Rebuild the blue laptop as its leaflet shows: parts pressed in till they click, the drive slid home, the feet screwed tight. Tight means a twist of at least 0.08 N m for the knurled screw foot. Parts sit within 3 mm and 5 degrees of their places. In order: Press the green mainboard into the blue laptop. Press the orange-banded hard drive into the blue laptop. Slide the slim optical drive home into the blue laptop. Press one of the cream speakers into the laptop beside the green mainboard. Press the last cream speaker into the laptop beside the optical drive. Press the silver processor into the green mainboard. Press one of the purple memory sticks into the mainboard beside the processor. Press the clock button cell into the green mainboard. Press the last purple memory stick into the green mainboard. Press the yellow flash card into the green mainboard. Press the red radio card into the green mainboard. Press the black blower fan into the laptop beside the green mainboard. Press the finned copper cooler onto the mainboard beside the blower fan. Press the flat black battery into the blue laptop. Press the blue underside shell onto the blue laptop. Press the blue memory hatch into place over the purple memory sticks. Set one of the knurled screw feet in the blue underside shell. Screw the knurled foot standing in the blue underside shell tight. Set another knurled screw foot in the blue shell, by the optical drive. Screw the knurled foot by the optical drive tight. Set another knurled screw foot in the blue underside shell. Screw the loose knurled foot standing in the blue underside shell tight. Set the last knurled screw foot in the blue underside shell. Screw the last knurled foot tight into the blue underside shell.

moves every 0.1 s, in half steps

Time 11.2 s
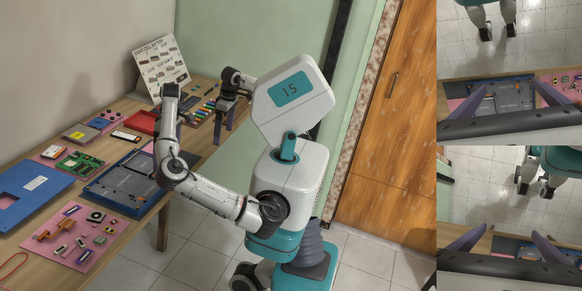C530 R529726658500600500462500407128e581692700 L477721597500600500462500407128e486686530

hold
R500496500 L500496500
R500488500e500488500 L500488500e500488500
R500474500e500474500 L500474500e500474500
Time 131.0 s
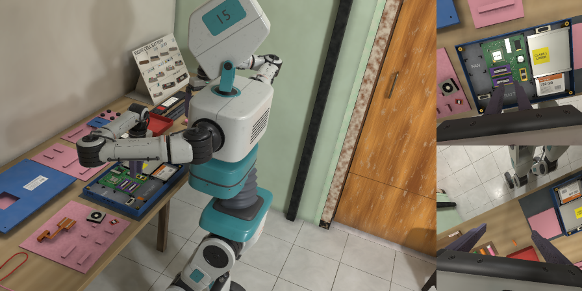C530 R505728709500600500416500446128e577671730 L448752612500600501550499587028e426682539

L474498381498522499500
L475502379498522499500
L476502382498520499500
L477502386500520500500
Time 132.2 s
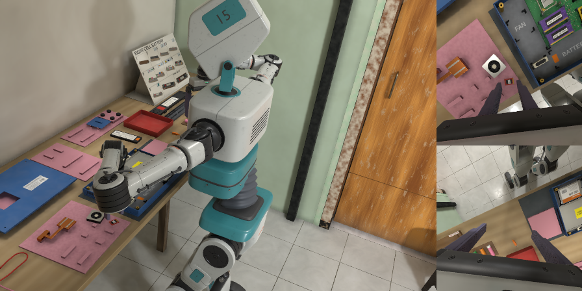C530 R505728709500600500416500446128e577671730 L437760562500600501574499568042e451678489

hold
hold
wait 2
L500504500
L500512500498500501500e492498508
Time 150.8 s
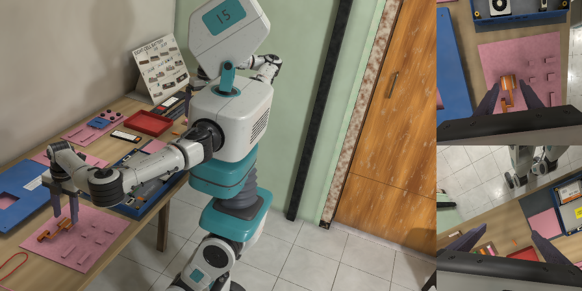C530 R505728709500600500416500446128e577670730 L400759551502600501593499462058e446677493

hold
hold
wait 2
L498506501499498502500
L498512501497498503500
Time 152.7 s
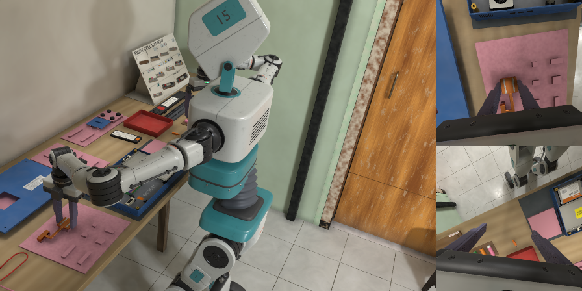C530 R505728709500600500416500446128e576671730 L400764551500600500593500464045e445678494

L501466502
L508450517
L514444539500502500500
L527462574500504500500
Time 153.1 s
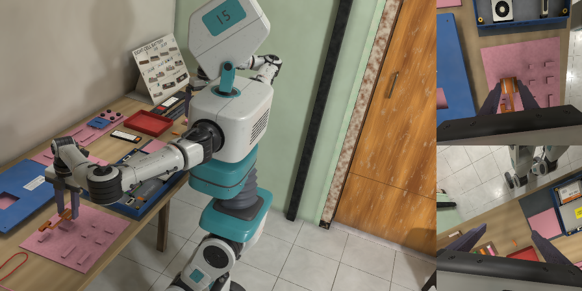C530 R505728709500600500416500446128e576671730 L401754555500600500593500464045e445676495

L539484602
L544496614500502500500
L544500618501504498500
L546500618e455506583
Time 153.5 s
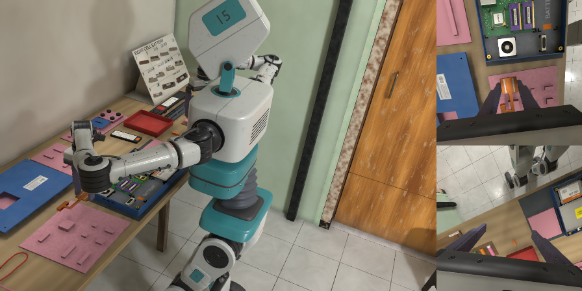C530 R505728709500600500416500446128e576671730 L411752579500600500592500461045e435677509

Re500498500 L546500618502504499500e459502590
L544500614e464502592
L541500607
L536498597502502501500
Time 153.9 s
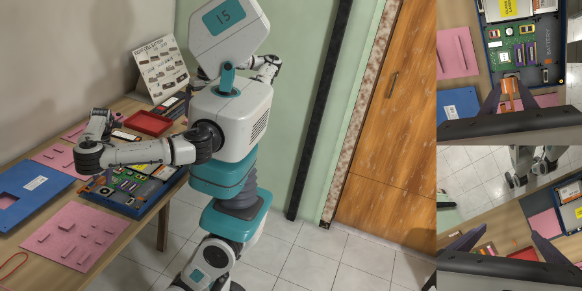C530 R505728709500600500416500446128e576671730 L420752604501600500592499460045e427678529

L533504584502504501500
L526512565
L517520544
L508524523
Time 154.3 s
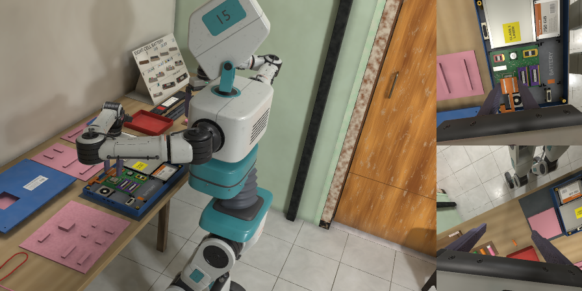C530 R505728709500600500416500446128e576671730 L426755619500600500591500458045e425681543

L502522507
L500512500
hold
hold
hold
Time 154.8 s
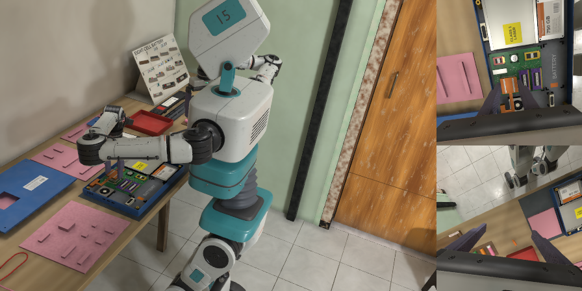C530 R505728709500600500416500446128e576671730 L426758619500600501591500458045e426682544

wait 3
L500504500498500499500
L500510500498498499500
L500514500
L500514500
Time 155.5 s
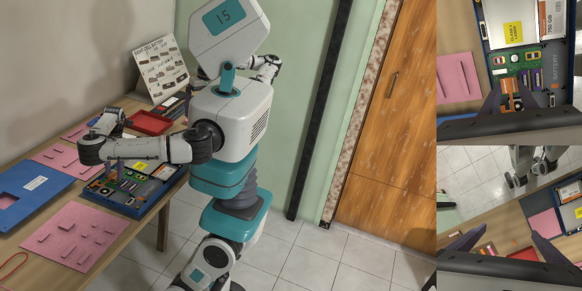C530 R505728709500600500416500446128e576671730 L426760619501600500591499459045e426683545

L500512500
L500510500
L500508500
L500508500
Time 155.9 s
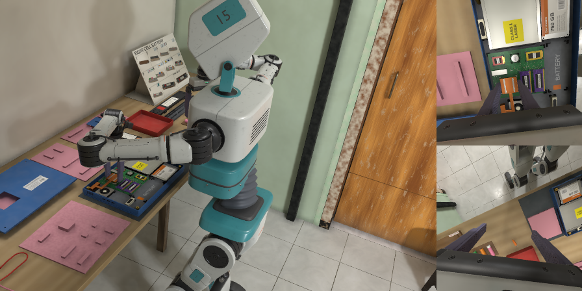C530 R505728709500600500416500446128e576671730 L426762619501600500591499459045e426684545

L500506500
L500504500
L500504500
hold
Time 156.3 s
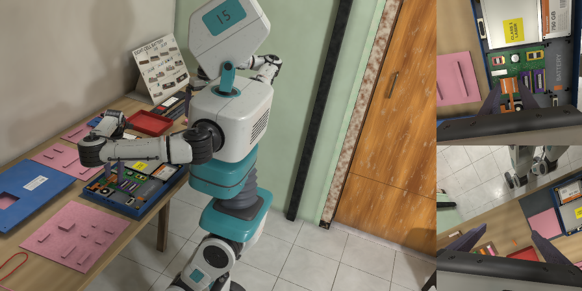C530 R505728709500600500416500446128e576671730 L426763619500600500591500459045e426684545

hold
L500500500500500500500
hold
hold
hold
L500500500500500500514
L500500500500500500506
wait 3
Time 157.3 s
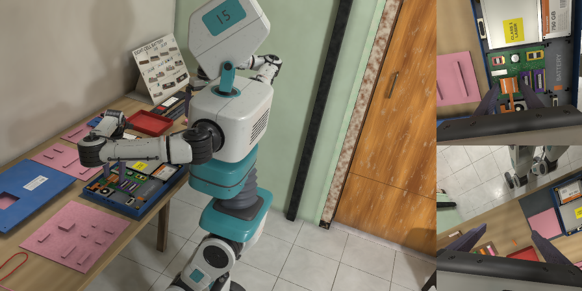C530 R505728709500600500416500446128e576671730 L426763619500600500591500459051e426684545

hold
R494500500500498500500 L500496500
R479500501500496500500 L500482500
R458500501500490500460 L500462500
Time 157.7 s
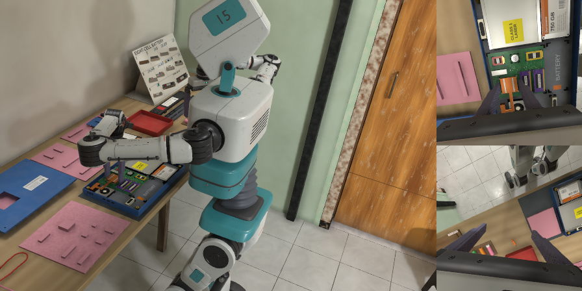C530 R503728709500600500416500445128e574671731 L426761619500600500591500459051e426684545

R435500501500484500460 L499440498
R415500502500480500460 L501420490499498498500
R394500502500476500500 L503404474499496498500
R381502503499472502460 L504400454500492500500
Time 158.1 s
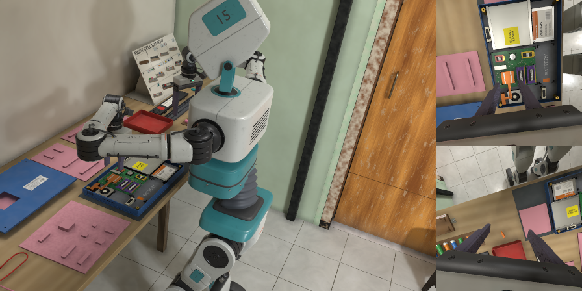C530 R485728709501600499426500433094e555670734 L427744617501600500592499460051e425676542

R375504501501472502469e384494493 L507408429500486500500
R373508501501470502500e382490482 L508426409501482498500
R373512503501470502500 L509448392499480498500
R375520503501472502500 L511468385498480499500
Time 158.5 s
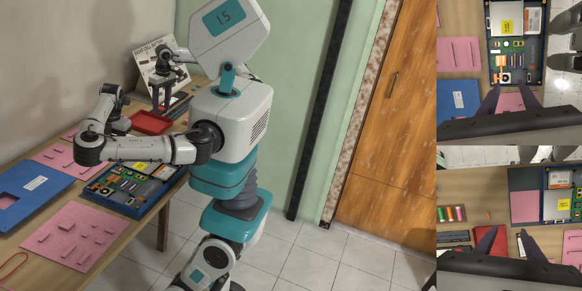C530 R457730710501600499442500418063e529669731 L428728598500600501596500472051e429669523

R377530502501472502500 L512482379498478499500e551492383
R384544501501472502500 L511494377499478498500e566494381
R393558504501474502500 L510500378499478498500
R412570505501480502500 L511502383499478498500
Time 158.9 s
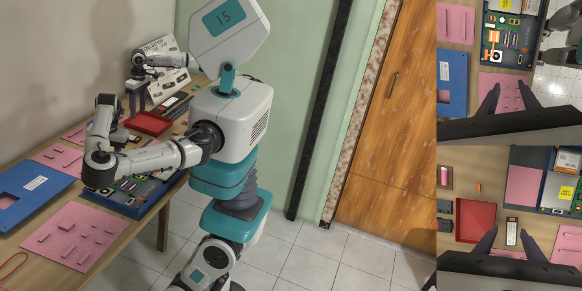C530 R432739710502600499460499408063e506673720 L430725572500600501599500488051e442669498

R437574503501486504500 L510500395498480499500
R460574503503490505500 L511502408498484499500
R478566504 L508502424499486498500
R491554504501498502500 L506504441499490498500
